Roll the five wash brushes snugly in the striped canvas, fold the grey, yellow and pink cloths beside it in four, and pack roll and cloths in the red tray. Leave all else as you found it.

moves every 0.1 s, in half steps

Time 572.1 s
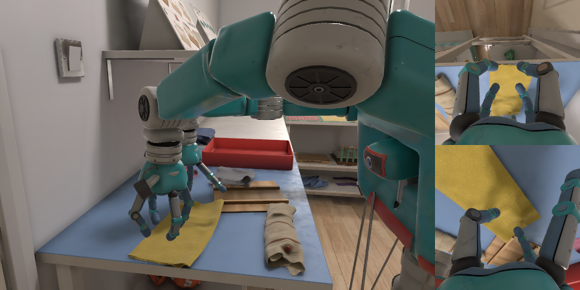C514 R483576425500600500520500598037t500475623i596500609m500525623r403500608e539525473 L479568372494600501419496442046t500529623i529500622m500470623r471500623e528494319

R507504464500504500500t500501500m500499500 L541486466500500496500i501500501
R507506464500504500500 L544488469498500495500t500501500i501500500m500500501r500500501
R507508466500504500500t500504499i499500501m500494498r501500501 L547490473498500495500t500500501i500500501m500499500r499500500
R504510467500504500500t500499500i500500499m500499500 L550490476t500501500m500501499r501500499
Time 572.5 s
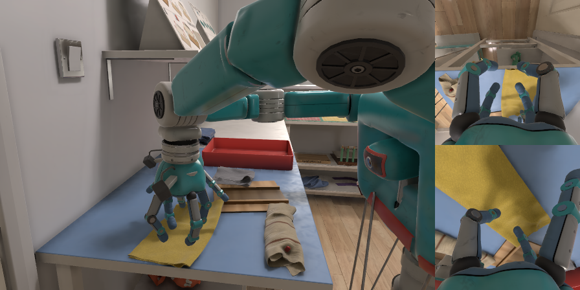C514 R484578418500600500523500597034t500476623i596500609m500524623r403500608e538526467 L488566365497600500418498442046t500530623i530500623m500471624r471500624e531490310

R504514467500504500500t500503499i499500501m500495498 L550492476500500496500t500497499i494500499m500507498r507500498
R502518470t500499501i501500499m500502501 L547494479t500499500i499500500m500501500r501500500
R500512485500502500500 L529496489t500496499i494500498m500506498r506500498
Rr500500499 L512496497t500500501i502500501m500497501r497500501
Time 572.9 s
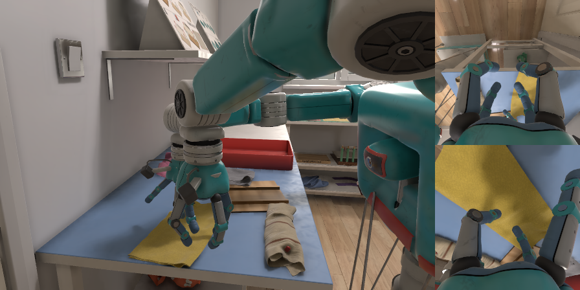C514 R485581412500600500525500597032t500477623i596500609m500522622r404500609e539527461 L497565361499600500418499442041t500528622i527500623m500474622r474500622e535487304

hold
Li503500501
R503498499
R503512499r498500498
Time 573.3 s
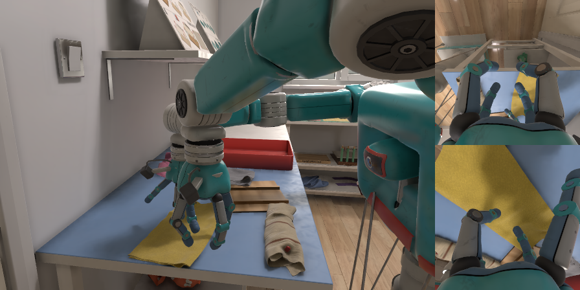C514 R485581412500600500526500597034t500476623i596500608m500523623r407500611e539527461 L497565361499600500418499442043t500528623i528500623m500472623r472500623e535487304

R503528499r498500498
R502536501r498500498
R500534500r498500498
R502524501r496500496
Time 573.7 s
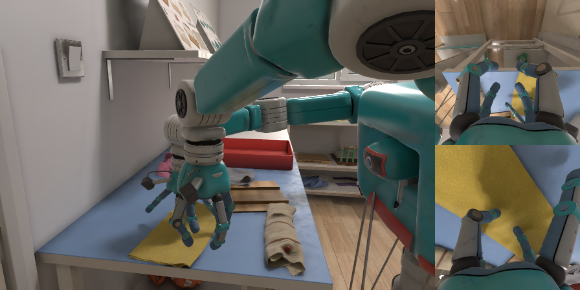C514 R485588412500600500526500597034t500476623i596500608m500523623r408500613e539531460 L497565361499600500418499442044t500529623i529500623m500471623r472500623e535487304

R502514501
R500506500
R501504498
R503502499
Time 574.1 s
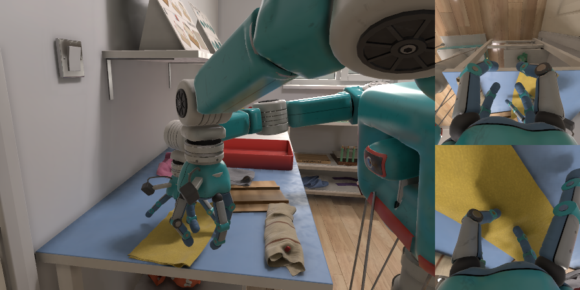C514 R485591412500600500526500597034t500476623i596500608m500523623r408500612e540533460 L497565361499600500418499442044t500529623i529500623m500471623r472500623e535487304

L500498500
hold
hold
Rt500506498i498500502m500492498r497500497
Rt500512495i495500504m500484493r499500499
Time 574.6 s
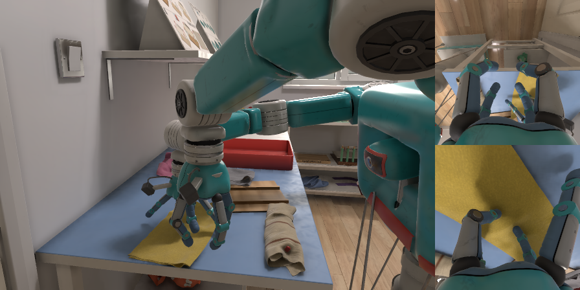C514 R485591412500600500526500597028t500479622i596500609m500521622r408500612e540533460 L497565361499600500418499442044t500529623i529500623m500471623r472500623e535487304

Rt500516492m500478489r502500502
Rt500514493i495500504m500480489r504500503
Rt500508497i495500504m500489495r504500503
Ri495500504m500496499r504500503
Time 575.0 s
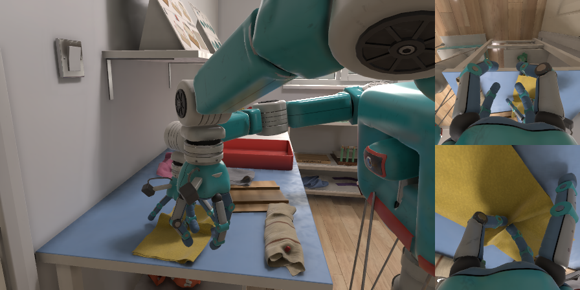C514 R485591412500600500526500597000t500491617i590500614m500505615r412500616e540533460 L497565361499600500418499442044t500529623i529500623m500471623r472500623e535487304

Rt500503500i494500504m500496500r504500502
Rt500504499i494500504r503500502
Rt500504500i494500504m500498501
Ri495500503m500499502r502500501
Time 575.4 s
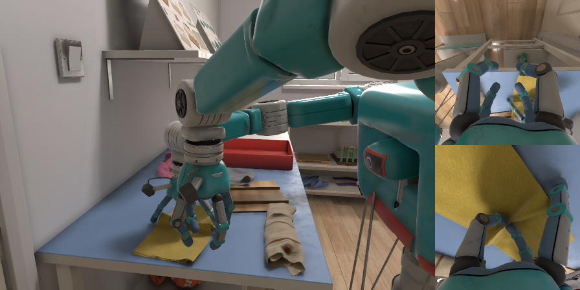C514 R485591412500600500526500597000t500491620i583500618m500505617r415500618e540533460 L497565361499600500418499442044t500529623i529500623m500471623r472500623e535487304

Rt500502500i501500500m500502503r499500499
Rt500499501i509500494m500505504r493500495
Rt500496503i510500493m500508505r488500491
Rt500497503i511500491r489500491
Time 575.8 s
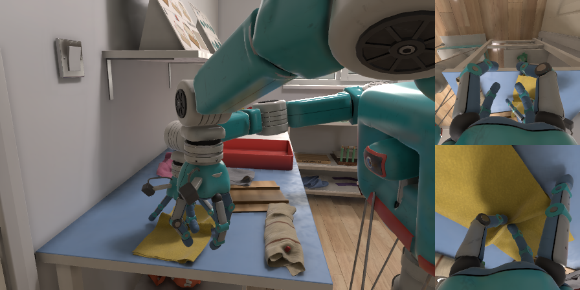C514 R485591412500600500526500597006t500491621i590500614m500509621r409500613e540533460 L497565361499600500418499442044t500529623i529500623m500471623r472500623e535487304

Rt500501500i506500494m500499500r494500495
Rt500506498i503500498m500492496r502500501
Rt500507496i498500502m500489494r505500504
Rt500507496i496500503m500489494
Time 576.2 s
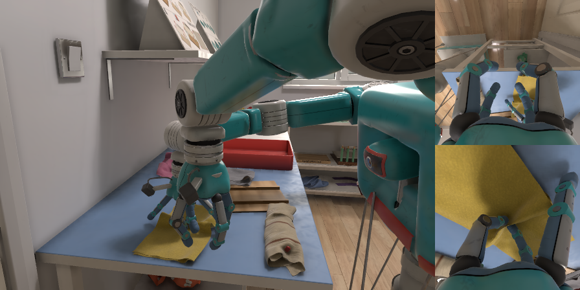C514 R485591412500600500526500597001t500493621i592500613m500508621r409500612e540533460 L497565361499600500418499442044t500529623i529500623m500471623r472500623e535487304

R502500501t500511493i495500504m500483489r505500504
Rt500513492i495500503m500480486r506500504
Rt500516489i495500503m500477482
Rm500476482r506500504
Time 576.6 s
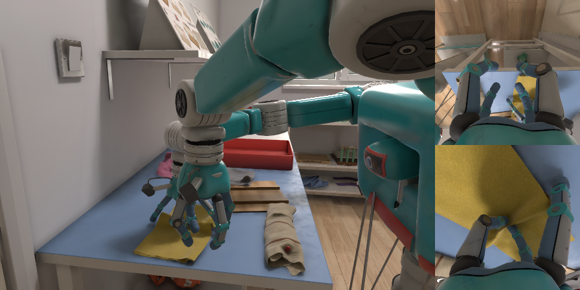C514 R485591412500600500525500597001t500494620i585500617m500508621r414500616e540533460 L497565361499600500418499442044t500529623i529500623m500471623r472500623e535487304

R500500500i494500503m500476481r506500503
Rt500516489i494500503r506500503
Ri494500503r506500503
R502502501i494500503r505500502
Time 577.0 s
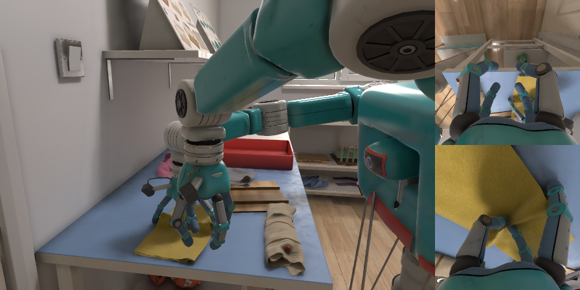C514 R485591412500600500525500597000t500494620i579500620m500508621r421500620e540533460 L497565361499600500418499442044t500529623i529500623m500471623r472500623e535487304

Rr504500502
hold
hold
Rr501500501
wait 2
R502494501
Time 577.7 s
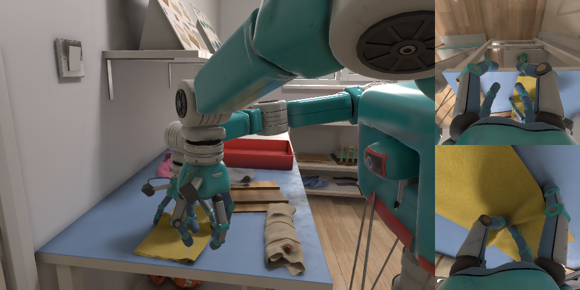C514 R485591412500600500525500597000t500494620i576500622m500508621r424500622e540533460 L497565361499600500418499442044t500529623i529500623m500471623r472500623e535487304

R503488499
R503482499
R503480499e498484504
R502480501
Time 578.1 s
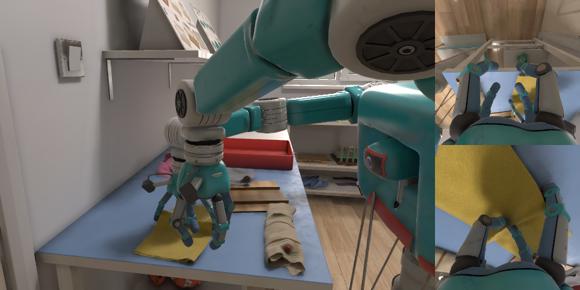C514 R485588412500600500525500597000t500494620i576500622m500508621r425500622e539531460 L497565361499600500418499442044t500529623i529500623m500471623r472500623e535487304

R500480500
R502480501
R503480499
R503480499
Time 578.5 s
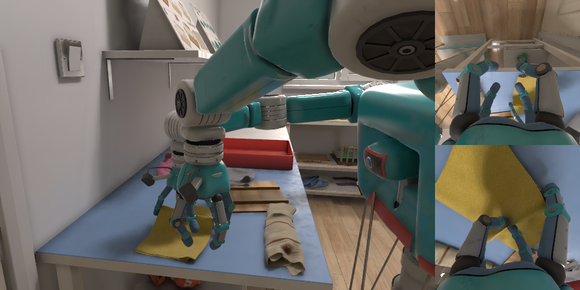C514 R485585412500600500526500597000t500494620i576500622m500508621r425500622e539529461 L497565361499600500418499442044t500529623i529500623m500471623r472500623e535487304

R503480499
R503480499
R503482499
hold
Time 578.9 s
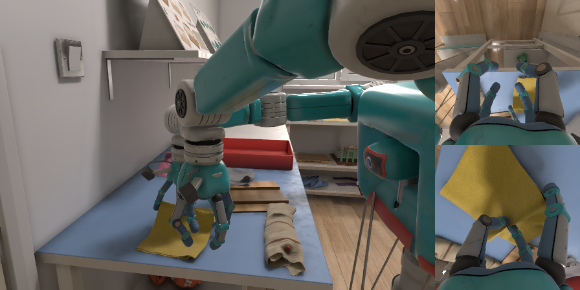C514 R485582412500600500526500597000t500494620i576500622m500508621r425500622e539527461 L497565361499600500418499442044t500529623i529500623m500471623r472500623e535487304

R502494501
hold
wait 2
R504490500
R507482499
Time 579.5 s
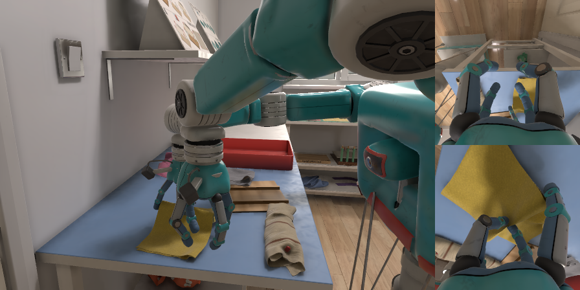C514 R485581412500600500526500597000t500494620i576500622m500508621r425500622e539527461 L497565361499600500418499442044t500529623i529500623m500471623r472500623e535487304

R507476499
R507476499
R507476499
R509476500
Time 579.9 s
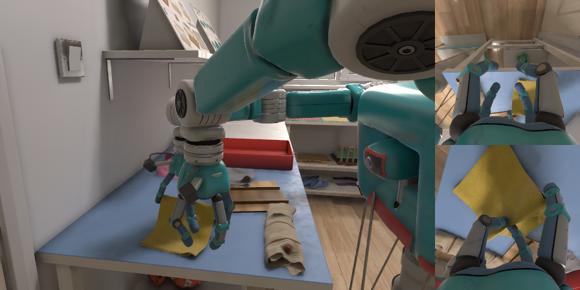C514 R486577412500600500526500597000t500494620i576500622m500508621r425500622e539525463 L497565361499600500418499442044t500529623i529500623m500471623r472500623e535487304

R509476500
R507478499
R507478499
R507478499
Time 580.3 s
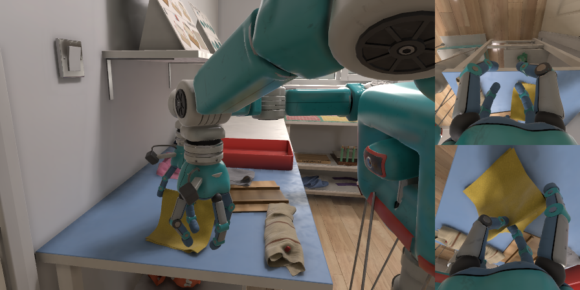C514 R488573412500600500526500597000t500494620i576500622m500508621r425500622e539523464 L497565361499600500418499442044t500529623i529500623m500471623r472500623e535487304

R508476501
R509478500
R505484498
hold
